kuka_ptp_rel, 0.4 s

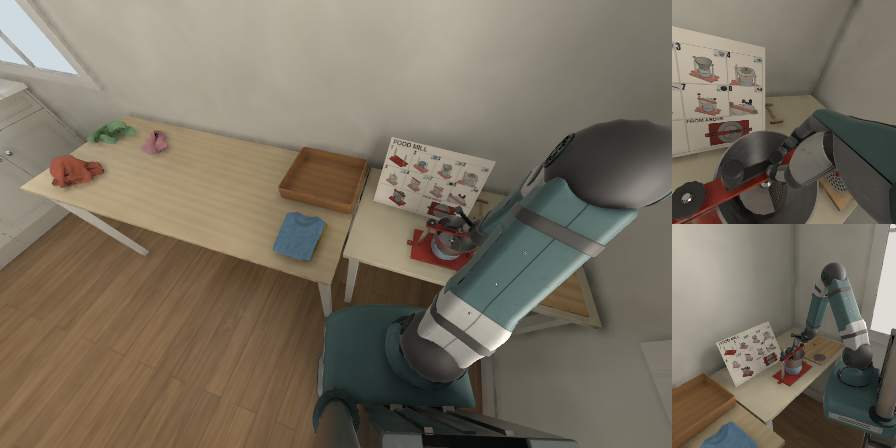R joints 38 26 135 -25 36, 453 -269 184, 36 16 -92, 41 -91 0, 8, tips 16 30 124, 16 61 126, 7 44 64. Torso joints 744. Base. Head 2 56. Camera 10 175 863, 55 2 -83, 3 -100 0

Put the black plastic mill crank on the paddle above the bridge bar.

PTP_REL {A1 0.01, A2 -0.07, A3 0.08, A4 -0.04, A5 0.00}
GRIP(15.5)
SET_thumb({thumb_x -0.8, thumb_y -11.2, thumb_z 1.3})
SET_index({index_x -0.8, index_y 11.2, index_z 1.6})
SET_middle({middle_x 0.0, middle_y 0.0, middle_z 0.7})
